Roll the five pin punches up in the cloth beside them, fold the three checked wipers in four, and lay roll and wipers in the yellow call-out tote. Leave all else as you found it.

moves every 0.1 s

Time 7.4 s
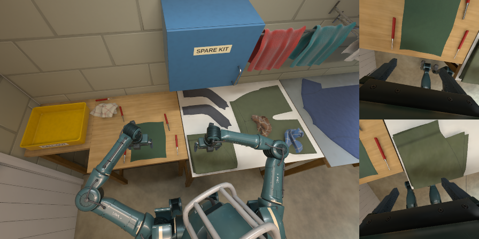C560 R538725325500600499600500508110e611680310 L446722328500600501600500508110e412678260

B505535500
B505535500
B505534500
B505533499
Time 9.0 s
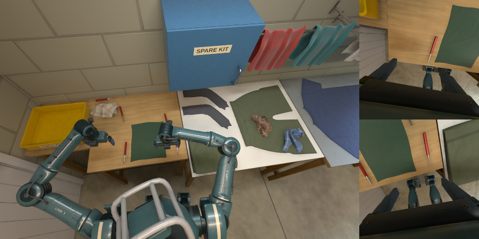C560 R484725328500600499600500507110e557680313 L392722331500600501600500508110e358678264

B504522500
B503521499
B503520499
B503519500
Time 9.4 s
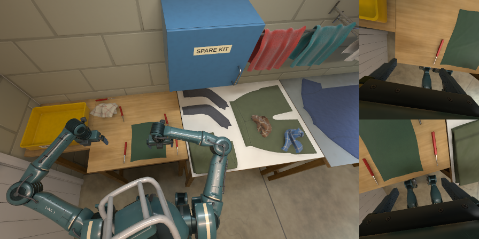C560 R475725329500600499600500507110e548680314 L383722332500600501600500508110e349678265

B503518500
B502517500
B502516500
B502515500
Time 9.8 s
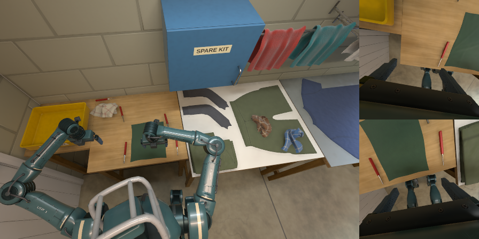C560 R468725329500600499600500507110e540680314 L376722332500600501600500508110e341678265

B502514500
B502513500
B502512499
B501510499
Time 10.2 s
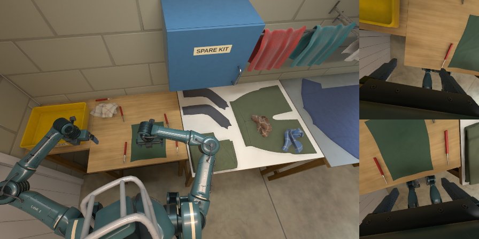C560 R461725330500600499600500507110e534680315 L370722333500600501600500507110e335678266

B501509500
B501508500
B501507500
B501506500
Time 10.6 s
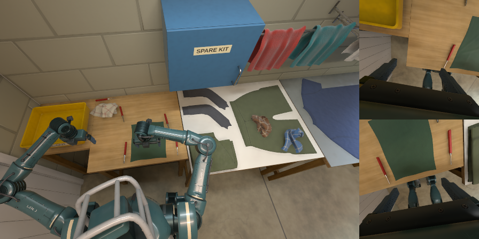C560 R458725330500600499600500507110e531680315 L366722333500600501600500507110e332678266

B501504500
B501503500
hold
B500501500
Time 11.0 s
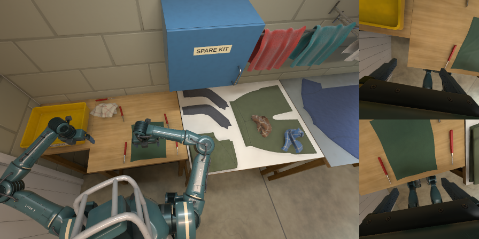C560 R456725330500600499600500507110e529680315 L365722333500600501600500507110e330678266

hold
hold
hold
R511508507500500500491 L512508503500500500491
R523516514500500500481 L524517505500500500481
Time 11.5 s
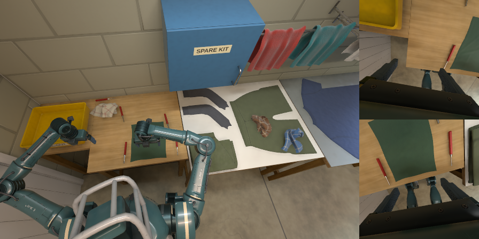C560 R459727332501600500600499507102e531681315 L368725334500600501600499507101e331678267

R528519517 L529520506
R527518517500499500485 L529520506500499500486
R526518516 L528520506500499500500
R527518516501500500490 L528520506500500500490e512498517
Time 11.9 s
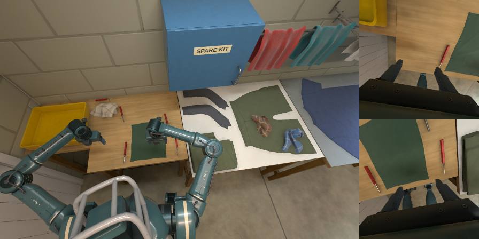C560 R472735339500600499600500508078e540687313 L381734337500600500600500508078e335679275

R527519516 L528519506500500500500
R527518516500500500490 L528519505500499500490
R526518517 L528520506
R527518517500499500490 L528520506500500500490
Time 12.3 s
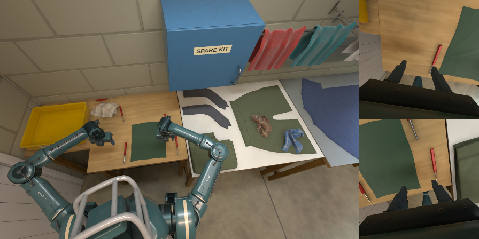C560 R483743346500600499600500508059e548692310 L393743339500600500600500509059e341679283

R527518516 L528519506
R526518516501500500490e513506493 L528519506500500500490
R527519517 L528520506
R525517515 L526519505
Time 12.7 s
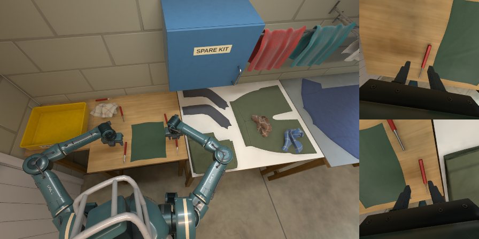C560 R495752353500600500600500509045e554695307 L406751341500600500600501509045e349681292

R515510509 L516511503
R505503503 Le504497502
hold
hold
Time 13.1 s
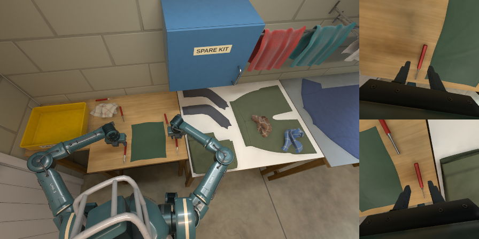C560 R498753354500600500600500509045e556697306 L408753342500600500600500509045e352682294

R500510499500499500497 L502510499500500500497
R500520498500499500494 L503519498500500500494
R500524497 L503524497500501500500
R500522497500501500497 L503523498500501500497
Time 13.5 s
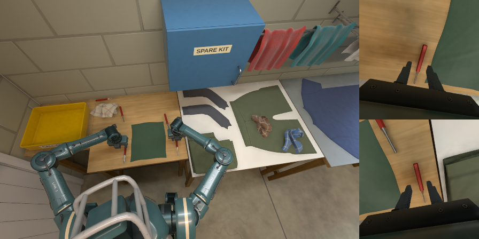C560 R498761353500600500600500510036e556700306 L410761341500600500600500508036e353685295

R500522497 L504523497500501500500
R501522497 L503521498
R501516498 L502515499500501500500
R500509499 L501509500
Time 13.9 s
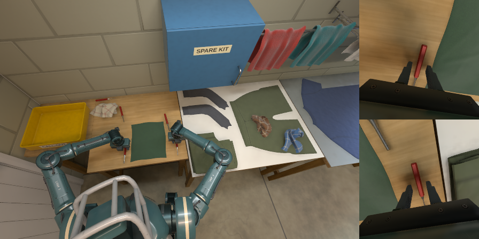C560 R498769352500600500600500509036e556704306 L411769340500600500600500507036e354689297

R500505500 L500506500
R500506500 L499506500
R500506500 L500506500
R500505500 L500505500
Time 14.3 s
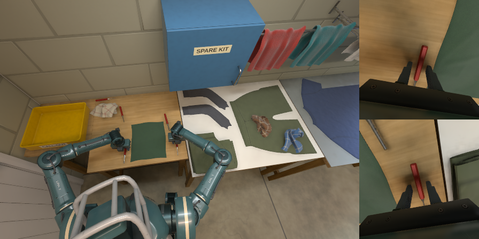C560 R498771352500600500600500509036e556705306 L411771340500600500600500507036e354690298

R500503500 L500503500
hold
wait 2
R500501500 L500501500
R500502500 L500502500
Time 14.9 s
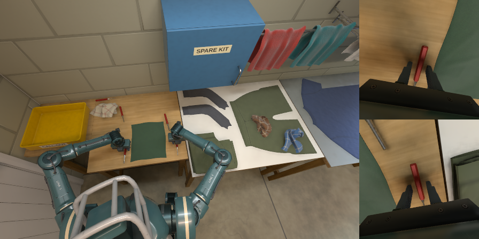C560 R498772352500600500600500509036e556705306 L411772340500600500600500507036e354691298

R500503500 L500503500
R500503501 L500504500e502498501
hold
hold
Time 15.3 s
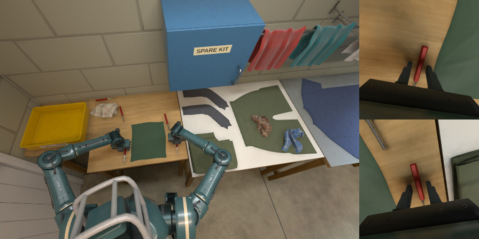C560 R498773352500600500600500509036e556705306 L411772340500600500600500507036e354690298

R500500500500500500494 L500501500500500500494
R500497500 L500498500
R500497501500500500494 L500497500
L500497500500500500494
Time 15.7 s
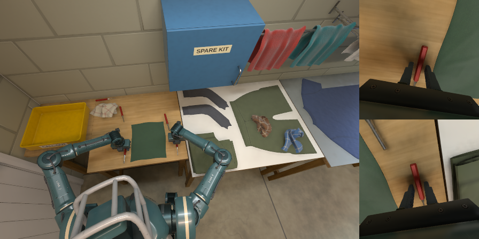C560 R498772353500600500600500509025e556705306 L411772340500600500600500507030e354690297

R500499500500500500494
L500500500500500501494
R500500500500500500494
L500500500500500500494
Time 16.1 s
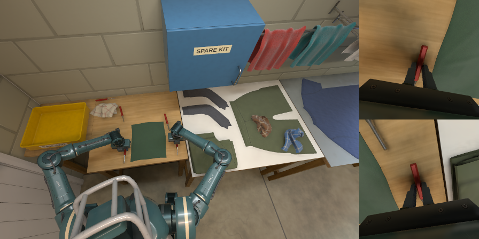C560 R498772353500600500600500509015e556705306 L411772340500600500600500507018e354690298

R500501500500500500495
L500500500500500500495
R500501500500500500495
L500500500500500500495
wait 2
R499492500 L501492500
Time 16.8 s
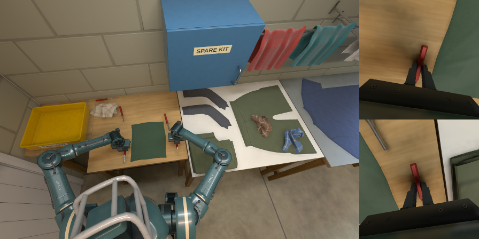C560 R498772353500600500600500509014e556705306 L411772340500600500600500507014e354690298

R499484500 L501484500
R499479500 L502480500
R499481499 L503481500499501500500
R499488500500504500500 L507488502499507500500
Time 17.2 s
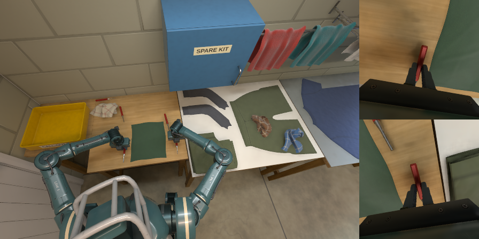C560 R498764352500600500600500509014e556702306 L412764340500600500600500506014e354687297

R499495499500509500500e501495499 L512496505500514500500
R498498499500512501500e500497500 L514500505500517500500
R497499499500512501500 L514500505500517500500
R498499499500511500500 L514500505500516500500
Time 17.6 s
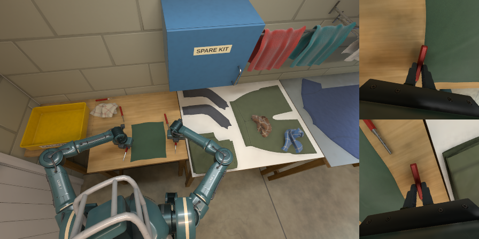C560 R497763352500600500600500493014e556701306 L417763342500600500599500483014e358687300

R498499499500511500500 L514500505500516500500
R498499499500511500500 L514500505500517499500
R497499498500511500500 L514500505500517499500e512500506
R497499498500511500500 L514499506500517500500
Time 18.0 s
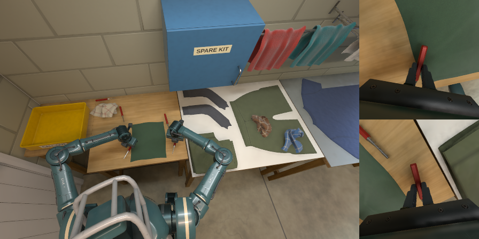C560 R496763352500600500597500476014e556701306 L424763344500600500591500459014e363688303

R498498499500511500500 L514499505500517500500
R498498499500511500500 L514500505500516500500
R498499499500512500500 L513500506501516500500
R498499499500512500500 L514500505500517500500
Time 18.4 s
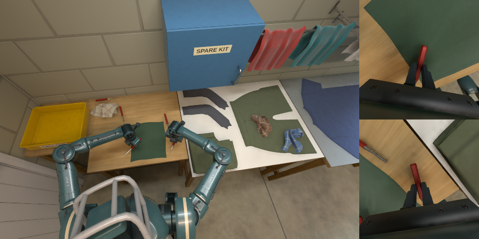C560 R495762351500600500591500460014e555701306 L430763346500600500578500437014e369689305

R498499499500511500500e500497500 L514500505500517500500
R498499499500511500500 L514499505500516500500
R498499499500511501500 L514499505500517500500
R498499498500511501500 L514500505500517500500
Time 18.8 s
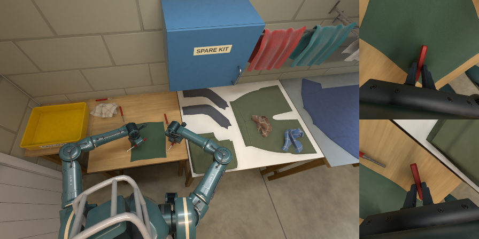C560 R494762351500600500583500445014e555700307 L436763349500600500559500419014e375691308

R498498498500512500500 L514500505500517499500
R498498499500512500500 L514499505500516499500
R498499499500511500500 L514500505500516500500
R498499499500511500500 L514500505500517500500
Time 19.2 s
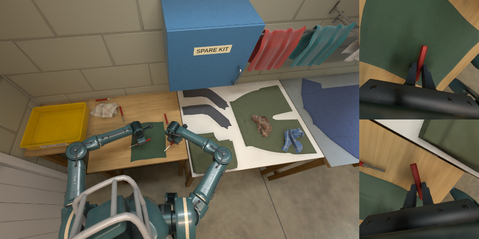C560 R493761350500600500572500431014e555700307 L442763351500600500537500407014e381693309

R498499499500511500500 L514500505500517500500e516500503
R498498499500511500500e498496501 L514499505500516500500
R498498499500510500500 L513500505500515500500
R499499499500506500500 L508506503500510500500
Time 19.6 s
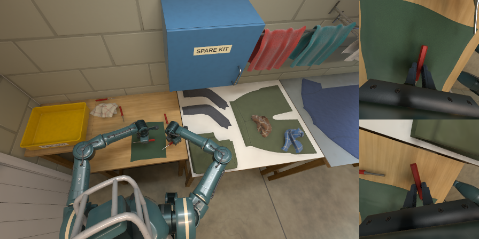C560 R492761350500600500561500421014e554699307 L448763353500600500515500401014e387694310

L503511501
L500508500
R500499500500500500500
hold
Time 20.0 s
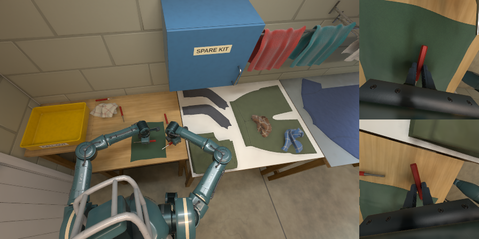C560 R492761349500600500558500419014e554699307 L449767353500600500509500400014e388696311

hold
L500504500
L500508501
L500510501
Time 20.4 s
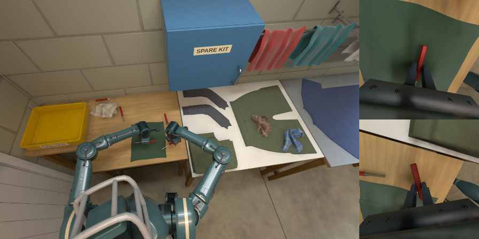C560 R492761350500600500558500419014e554699307 L449769353500600500509500400014e388697311

L500510501500500500510
L500506500500500500508
L500502500
hold
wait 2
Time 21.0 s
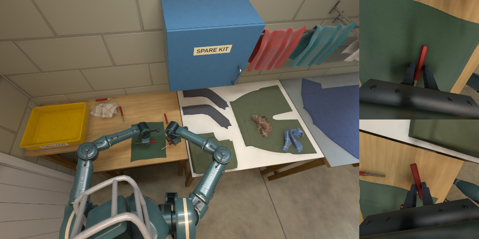C560 R492761350500600500558500419014e554699307 L449771353500600500509500400022e389698311

L500491500
R500500500 L500482500
L500479500
L498480499500499500504e496487498
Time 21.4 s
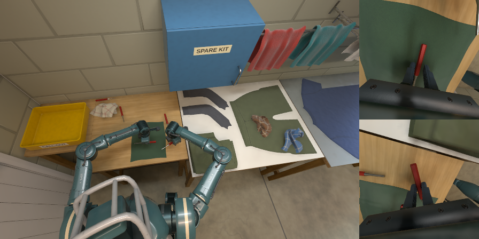C560 R492761349500600500558500419014e554699307 L449765353500600500509500400022e388696311

L490484499500493500500e490487497
R498500500500501500500 L481489499500486500503e483490496
R488500498500505500500 L476492499500482500500
R477501497500508500500 L476491499500482500500
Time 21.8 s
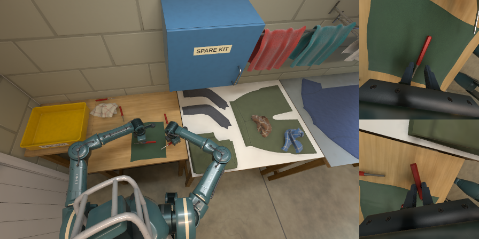C560 R490761349500600500555500417014e553699308 L442759353500600500527500404028e382691309

R472501496500509500500 L476491499500482500500
R472501497500510500500 L476491499500482500503
R473501497500510500500 L476491498500483500500
R473502496500509501500 L477492498500483501500
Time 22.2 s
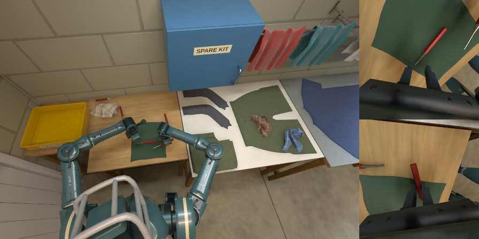C560 R478761348500600500543500410014e544700313 L431755353500600500552500415031e372688306

R472502496500509501500 L477492499500482501500e484491492
R472501497500510500500 L476491499500482500504e483490491
R472501497500510500500 L476491499500483500500
R473502496500510500500 L476491499500483500500
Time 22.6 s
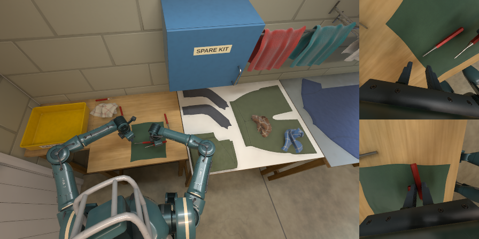C560 R466762347500600500529500404014e534700317 L421752352500600500573500432035e365685303

R473501496500510500500 L477491499500482500500
R473501497500509500500 L477491499500482500503
R472501497500509501500 L476491499500483500500
R474502497500509501500 L476492498500483500500
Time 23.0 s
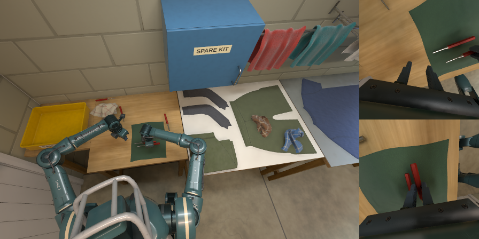C560 R454763345500600500515500401014e524701319 L410748352500600500589500454038e358683298

R484507498501506500500 L476492498500482500500e488493490
R495511499 L478492499500484500500
R501508500500500500500 L487494500500490500500
L496498500499497501503
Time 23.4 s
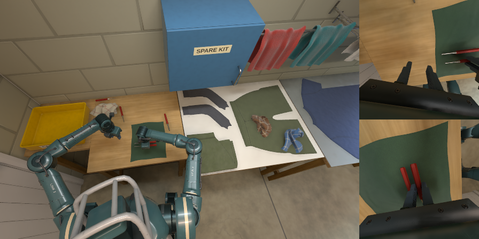C560 R450766345500600500509500400014e520703320 L402744352501600501597500475038e353681294

hold
L500501500500500500500
hold
L500500500
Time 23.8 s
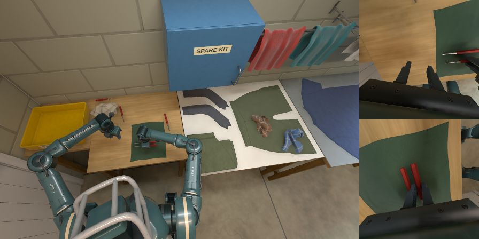C560 R450766345500600500509500400014e520703320 L401745352500600500597500475041e353681294

hold
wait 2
R500504500
R500509500
R500511499
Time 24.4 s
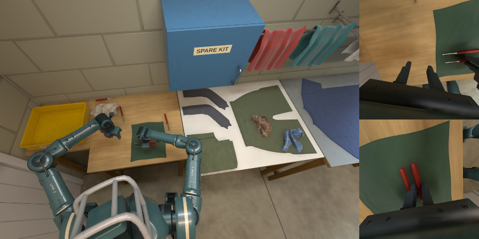C560 R450768345500600500509500400014e520704320 L402744352500600500597500475041e353681294

R500510500500500500510
R500506500500500500507
hold
hold
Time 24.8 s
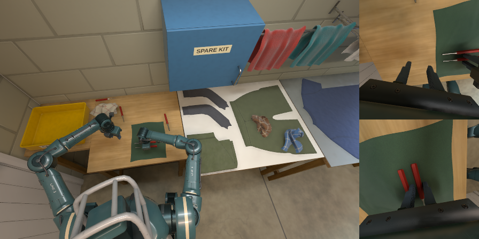C560 R450771345500600500509500400021e520705320 L402744352500600500597500475041e353681294

hold
hold
R500491500 L502501504502498500500
R500482500 L503502508504495500500
R500479500 L504503510504494500500
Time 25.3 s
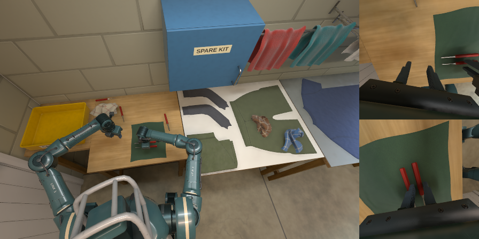C560 R450766345500600500509500400021e520703320 L402745354500600504598501479041e353681295

R501481500500499500503 L503503509504494501500
R508487502501493499500 L504503509505494501500
R515494505503486498500 L504503509505494500500
R518497506503483498500 L504503510505494500500
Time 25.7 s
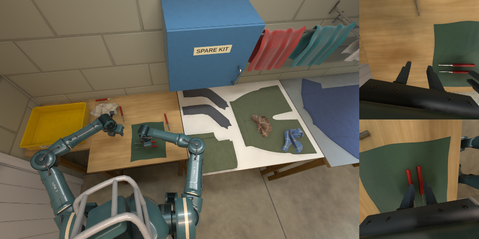C560 R454761346501600503523503403024e523700319 L404746358499599510599502489041e355681296

R518497506503483497503 L503503510505494500500
R518498506503483497500 L503503509504495500500
R518498506504483498500 L504503509504495500500
R518497506504483498500 L504503510505494500500
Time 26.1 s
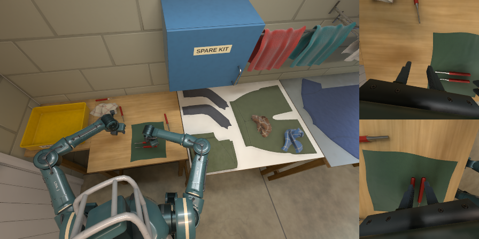C560 R462760348503600509548506412027e530699318 L406748362498599517600503497041e357682297

R518497505503483497500e514493496 L503503510505494500500
R517497505503483497500e516494495 L503503509504494501500
R518497506503483498504e515495495 L503503509505494501500
R518498506503483498500 L504503509505494500500
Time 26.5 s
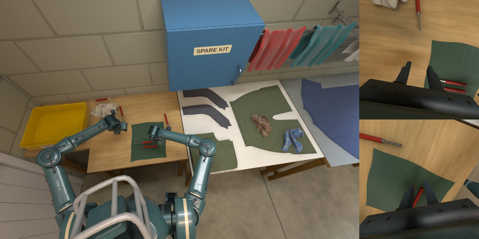C560 R469759350504599514567507426027e536696316 L407749366495597523600503506041e359682299

R517497506504483498505 L503502509504494500500
R517497506504483497500 L503502510504494500500
R518497506503483497500 L504503510505494500500
R517497506503483498500 L503503509505494500500e507497503
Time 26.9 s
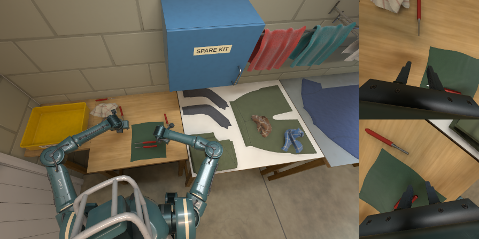C560 R477758353503598520584508446032e544695313 L409750370493596528599503515041e362682300

R517497506503483498500 L503502509505494501500
R518497506503483497500 L503502509505495501500
R518497506504483497504 L503503510505495500500
R517498505504483498500 L503503509504494500500
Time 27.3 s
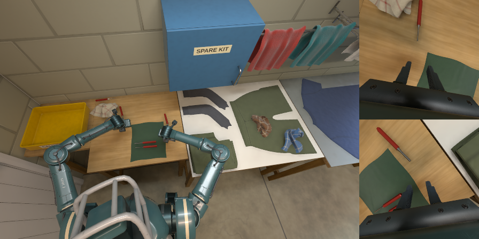C560 R485756356500597526596507474036e551695309 L410751375490593535597501525041e365682302

R517498505503483498500 L503502509504494501500
R517497506503483497500 L503503509505494500500
R517497506503483497500 L503503509505495500500
R517497505503483498500 L502501505503497500500
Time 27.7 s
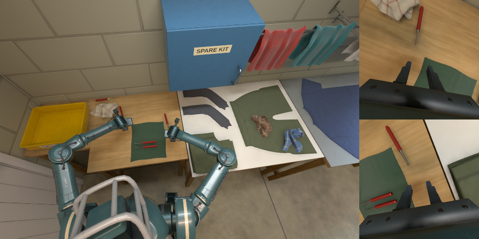C560 R493755358496595530600504500036e558695304 L412752378486591540595500532041e368683303

R517497505504484498504
R516497505504483498500 L500500500
R515497505503484497500
R510498503502490498500
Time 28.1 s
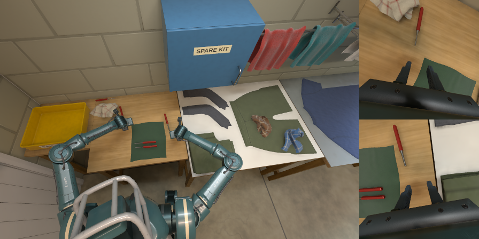C560 R500754360492594533597500524040e564696299 L412752378486590540594500533041e368683304

hold
hold
hold
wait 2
B503502500
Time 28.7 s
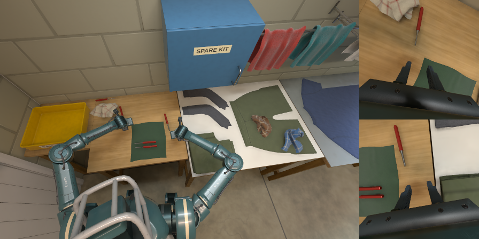C560 R500754360491594533597500525040e565696298 L412752378486590540594500533041e368683304

B513507501
B527513502
B540519503
B547523504
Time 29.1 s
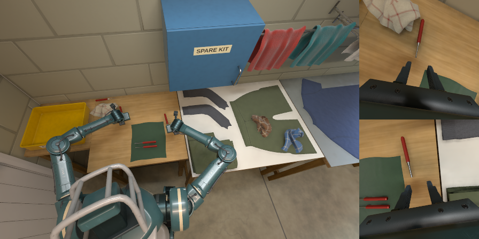C560 R491754373491594533597500526040e559696308 L403752391486590540594500533041e362683313

B550525504
B547524503
B540520503
B528514502
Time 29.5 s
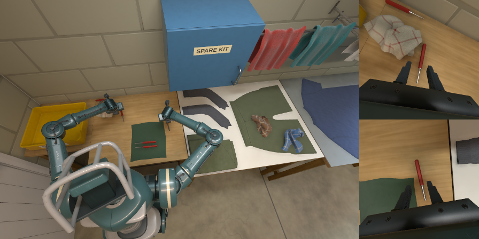C560 R478754392491594533596500527040e546696329 L390753409486591540594500534041e349683332

B514507501
R501499499
hold
hold
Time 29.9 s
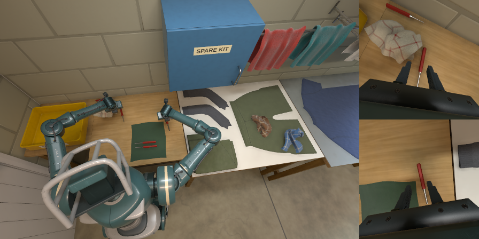C560 R478754394491594533596500527040e544696333 L389752410486590540594500534041e347683335

hold
hold
hold
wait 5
R501512503500500500494 L502513505500500500494
